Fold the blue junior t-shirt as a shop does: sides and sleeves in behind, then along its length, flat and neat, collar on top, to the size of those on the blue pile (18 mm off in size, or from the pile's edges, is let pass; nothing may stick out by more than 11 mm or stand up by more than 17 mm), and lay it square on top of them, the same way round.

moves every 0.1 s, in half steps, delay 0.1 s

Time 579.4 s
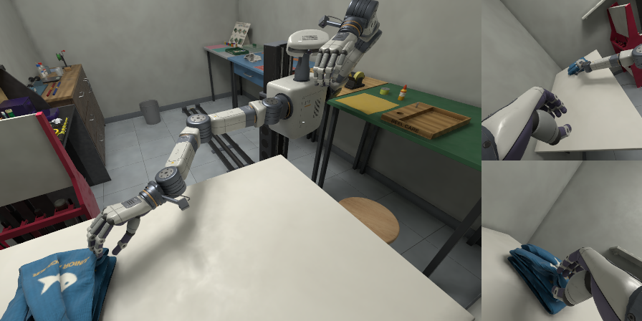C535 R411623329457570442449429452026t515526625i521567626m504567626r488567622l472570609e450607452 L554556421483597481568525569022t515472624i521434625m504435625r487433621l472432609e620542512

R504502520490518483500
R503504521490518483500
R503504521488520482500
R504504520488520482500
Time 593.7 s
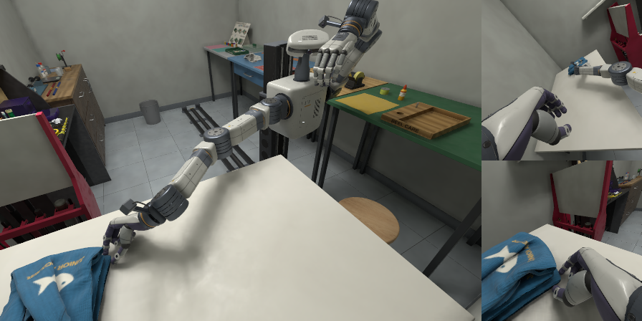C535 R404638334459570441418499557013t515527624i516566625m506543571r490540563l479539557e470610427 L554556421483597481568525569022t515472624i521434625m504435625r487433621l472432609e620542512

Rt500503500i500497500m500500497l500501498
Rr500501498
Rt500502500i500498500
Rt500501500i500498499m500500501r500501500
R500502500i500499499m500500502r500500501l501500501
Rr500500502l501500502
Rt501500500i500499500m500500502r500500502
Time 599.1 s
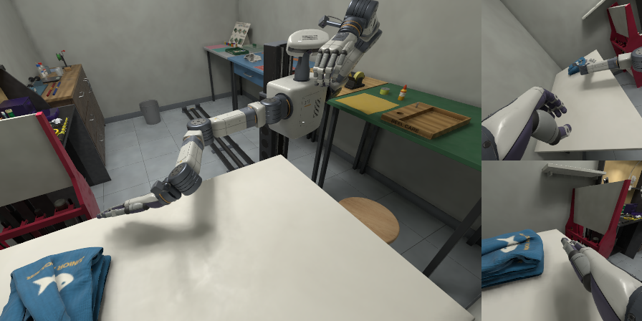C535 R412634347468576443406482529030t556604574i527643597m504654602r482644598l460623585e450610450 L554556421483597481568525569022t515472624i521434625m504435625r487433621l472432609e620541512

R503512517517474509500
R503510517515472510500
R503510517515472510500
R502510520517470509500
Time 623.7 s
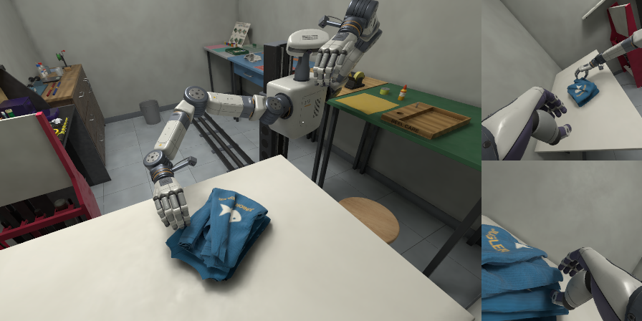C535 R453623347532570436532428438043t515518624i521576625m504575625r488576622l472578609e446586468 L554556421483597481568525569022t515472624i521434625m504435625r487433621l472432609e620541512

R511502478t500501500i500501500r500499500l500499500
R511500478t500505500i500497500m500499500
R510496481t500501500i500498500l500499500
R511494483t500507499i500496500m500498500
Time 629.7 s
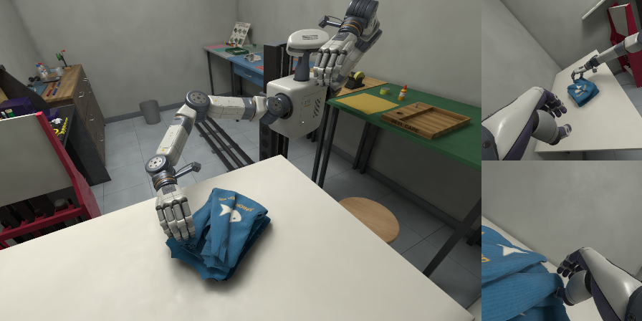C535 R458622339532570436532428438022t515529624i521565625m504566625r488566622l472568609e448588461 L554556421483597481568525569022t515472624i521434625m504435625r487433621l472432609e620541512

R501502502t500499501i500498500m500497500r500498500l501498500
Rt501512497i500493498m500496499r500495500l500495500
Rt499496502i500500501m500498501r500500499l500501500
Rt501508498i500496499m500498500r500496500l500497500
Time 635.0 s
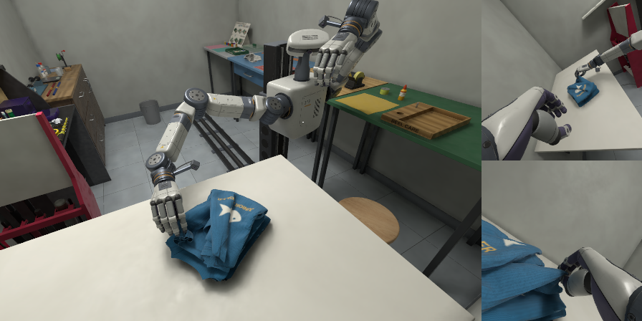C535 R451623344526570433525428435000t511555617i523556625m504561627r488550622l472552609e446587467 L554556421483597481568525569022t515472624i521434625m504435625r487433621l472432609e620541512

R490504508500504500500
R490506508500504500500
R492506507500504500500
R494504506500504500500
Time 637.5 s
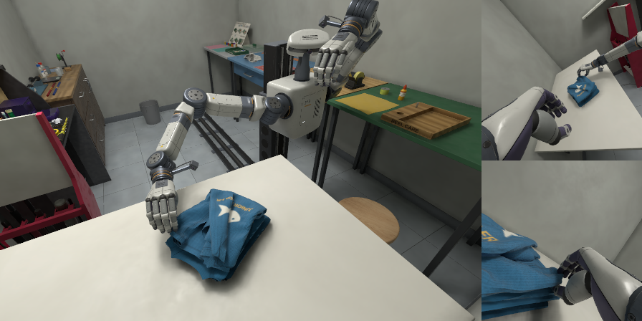C535 R446626347521569431521428434022t516530624i520567625m504566625r488566621l472569609e444589472 L555556421483597481568525569022t515472624i521434625m504435625r487433621l472432609e620541512

R497504506t499478500i500507500m500508500r500508500l500508500
R494504510t499478501
R493506513503498501500t499478501
R491506517503496501500t499478501
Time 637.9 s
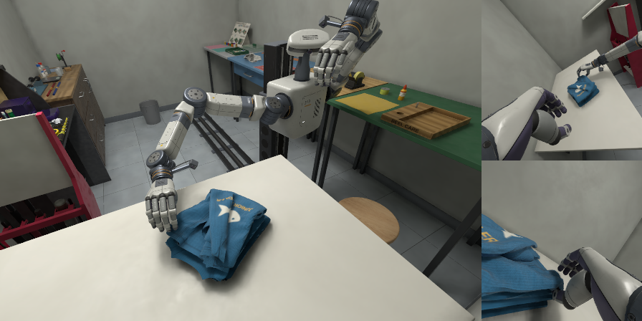C535 R445625348521569431520428434035t517524622i521574625m504574625r488575621l472576609e444588473 L555556421483597481567525569022t515472624i521434625m504435625r487433621l472432609e620541512

R489506517t498480501i500501500
R489498517500496500500t499504501
R490494519500496500500t500513501
R490496519500494500500t500514501
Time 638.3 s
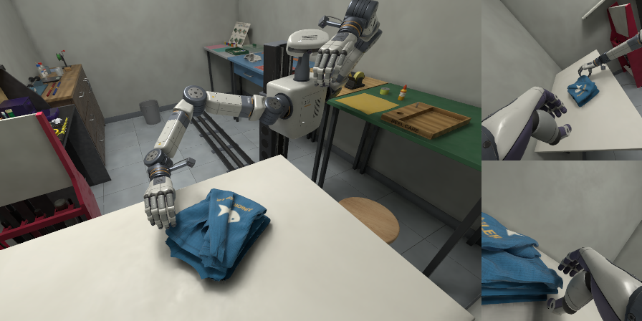C535 R443626351522570432522429433056t515504624i521575625m504575625r488576621l472578609e444587475 L554556421483597481568525569022t515472624i521434625m504435625r487433621l472432609e620541512

R489496517
R491498517500496500500t500504500
R493496516
R493496513500496500500
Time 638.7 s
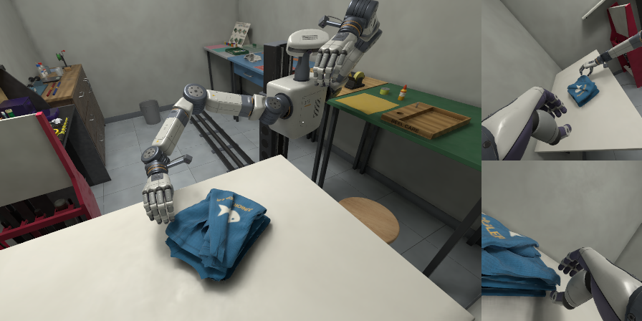C535 R441625355524570433524429434043t515518625i521575625m504575625r488576621l472578609e444586476 L554556421483597481568525569022t515472624i521434625m504435625r487433621l472432609e620541512

hold
hold
hold
hold
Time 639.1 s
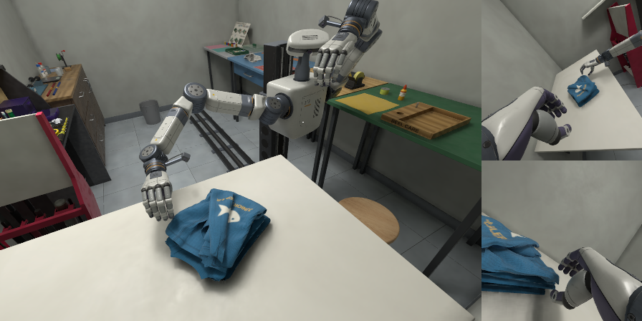C535 R441624357525570433525429435042t515518625i521575625m504575625r488576621l472578609e444585477 L554556421483597481568525569022t515472624i521434625m504435625r487433621l472432609e620541512

R500500504503498501500t500498500i500502500m500502500r500502500l500503500
R500500509508494502500t500495500i500505500m500505500r500505500l500505500
R500498512512492505500
R500498512515490506500t500495500i500505500m500505500r500505500l500504500
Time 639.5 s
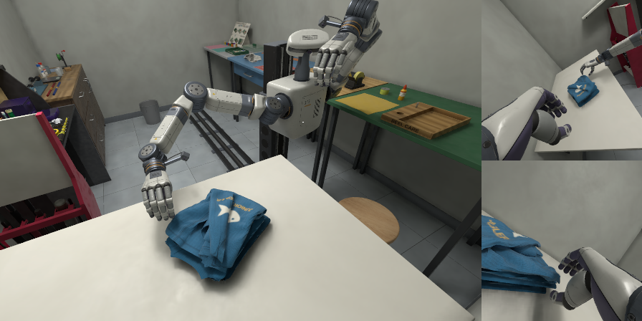C535 R441624358526572436527431433048t515516625i521578625m504578625r488579621l472581609e445584477 L554556421483597481568525569022t515472624i521434625m504435625r487433621l472432609e620541512

R500498512515490506500t500495500i500504500m500504500r500504500l500504500
R500498512515488506500t500495500i500505500m500505500r500505500l500505500
R500498509515488506500t500495500i500505500m500505500r500505500l500505500
R500498509515488506500t500495500i500505500m500505500r500505500
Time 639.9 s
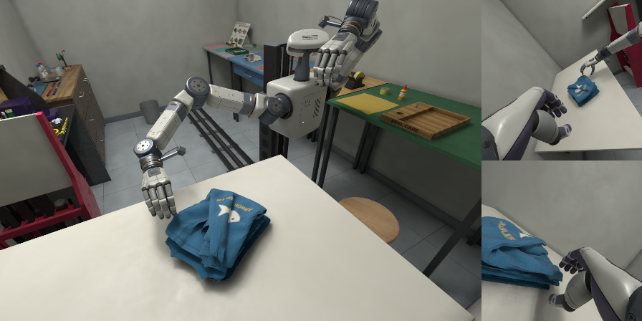C535 R441624360527579445534438429059t515510625i521584625m504584625r488584621l472587609e447579474 L554556421483597481568525569022t515472624i521434625m504435625r487433621l472432609e620541512

R501498506516488507500t500495500i500505500m500505500r500505500l501501500
R501498506516488507500t500495500i500505500m500505500r500505500l501504499
R500500504518486508500t500495500i500505500m500505500r500505500l500505498
R502500503518486508500t500494500i500505500m500505500r500505500l500506498
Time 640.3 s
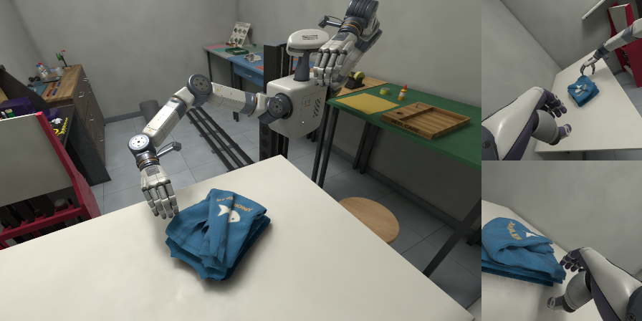C535 R441624362528585455543448426071t515504625i521590625m504590625r488590622l473591609e450575469 L554556421483597481568525569022t515472624i521434625m504435625r487433621l472432609e620541512

R502500503517486509500t500495500i500504500m500504500r500504500
R503498501516488507500t500494500i500505500m500505500r500505500l500506498
R503500501516488507500m500504500
R503502501516488507500t500496500i500504500m500505500r500505500l500504498
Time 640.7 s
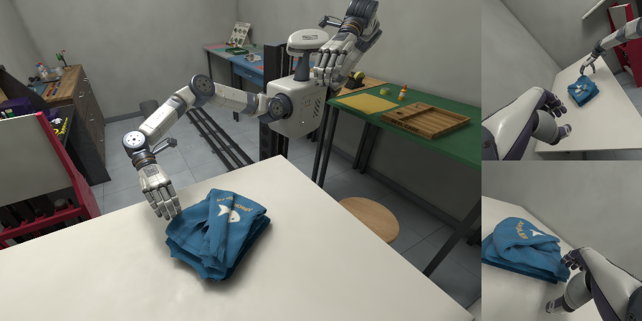C535 R441624363526591467552458425084t515497625i521596625m504596625r487596622l472597606e453573463 L554556421483597481568525569022t515472624i521434625m504435625r487433621l472432609e620541512

R502502499514486508500i500503500
R502500499514488508500t500497500i500503500m500504500r500504500l499504498
R502500499513488507500i500502500
R502502499513490507500
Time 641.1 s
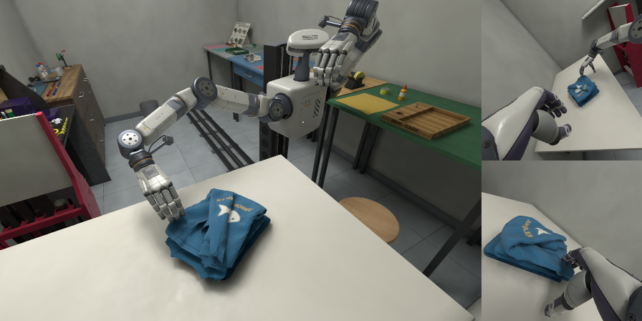C535 R441625363524595478560468426092t514493625i521600625m504600625r487601622l473598605e456574457 L554556421483597481568525569022t515472624i521434625m504435625r487433621l472432609e620541512

R500506500
R502510499
R502514499
R502516499
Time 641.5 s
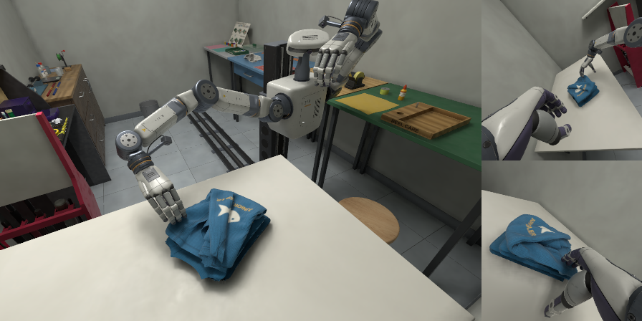C535 R442626363522596484563473427094t514493624i521601625m504601625r487602622l472599605e457575453 L554556421483597481568525569022t515472624i521434625m504435625r487433621l472432609e620541512

R502518499
R500518500
R500516500
R500514500
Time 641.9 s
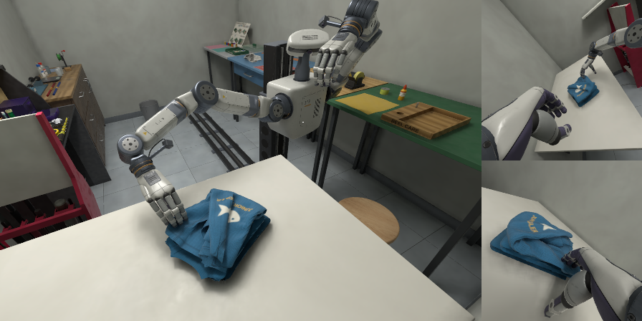C535 R442629363522596483563473427093t515493624i521601625m504601625r487602622l472599605e457576453 L554556421483597481568525569022t515472624i521434625m504435625r487433621l472432609e620541512

hold
hold
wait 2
R503502498
R504504495
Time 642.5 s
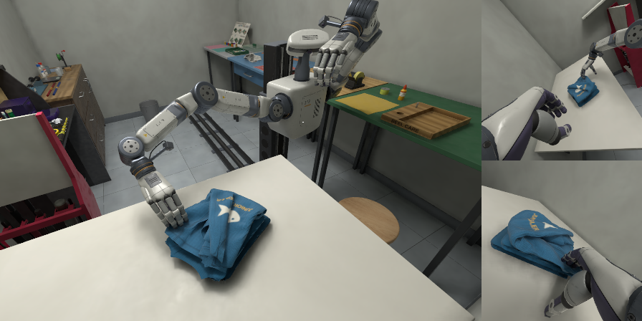C535 R442631363522596483563473427093t515493624i521601625m504601625r487602622l472599605e456577453 L554556421483597481568525569022t515472624i521434625m504435625r487433621l472432609e620541512

R506504494
R508504493
R509502495
R510502494
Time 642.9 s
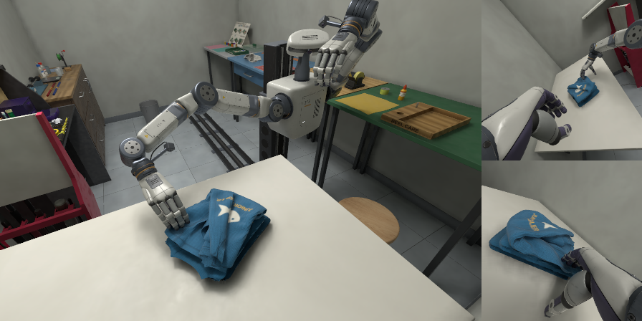C535 R443631362522596483563473427093t515493624i521601625m504601625r487602622l472599605e456577453 L554556421483597481568525569022t515472624i521434625m504435625r487433621l472432609e620541512

R509502495
R510502492m501500500
R508500493
R510502492
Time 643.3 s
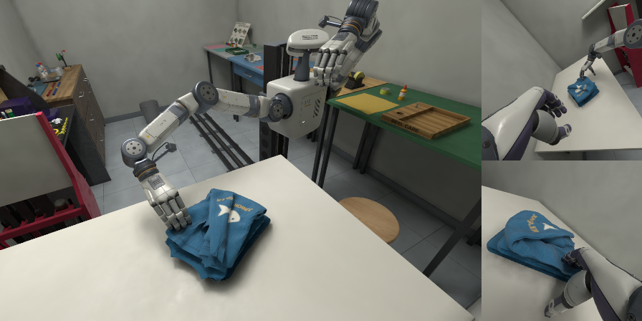C535 R445631361522596483563473427093t515493624i521601625m504601625r487602622l472599605e457577452 L554556421483597481568525569022t515472624i521434625m504435625r487433621l472432609e620541512

R508502493
R508502493
hold
hold
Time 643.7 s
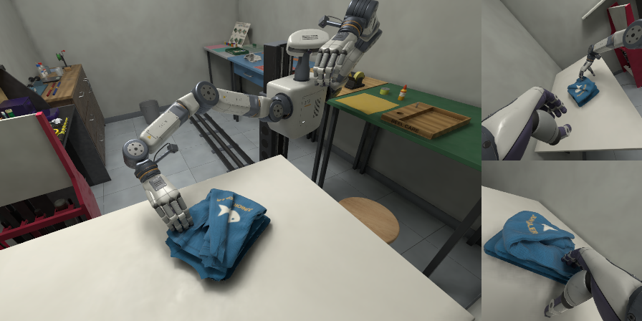C535 R446631360522596483563473427093t515493624i521601625m505601625r487602622l472599605e457576452 L554556421483597481568525569022t515472624i521434625m504435625r487433621l472432609e620541512

Rm499501500
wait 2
R503500498
R504500495
R508502493
R508502493
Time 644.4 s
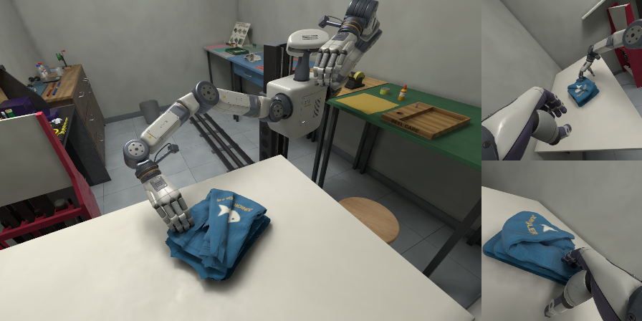C535 R447631360522596483563473427093t515493624i521601625m504601625r487602622l472599605e457576452 L554556421483597481568525569022t515472624i521434625m504435625r487433621l472432609e620541512

R508502493
R508500493
R508502493
R508502493m501501501
